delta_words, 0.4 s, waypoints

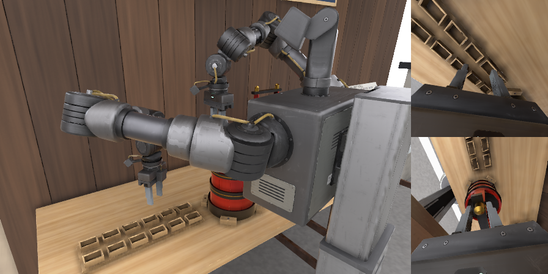R 43 273 850, 0 100 0, -54 0 84, 32. L -182 518 785, 0 100 0, 37 0 93, 50. Base. Camera 631, 0 35 94, 100 0 0

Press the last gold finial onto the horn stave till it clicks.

R up 14 tipaway 0 L right 0 tipaway 0 B500500500
